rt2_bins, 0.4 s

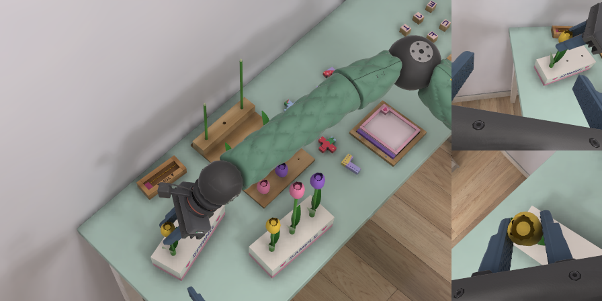R 647 467 968, 21 55 -81, 93 -36 0, 30. L 461 579 1104, 86 -6 -50, -11 -99 -7, 110. Base. Camera 23 700 2390, 43 -27 -86, -57 -82 -3

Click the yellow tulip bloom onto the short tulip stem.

0 128 128 130 129 128 128 143 128 128 128 128 128 128 0 128 128 128
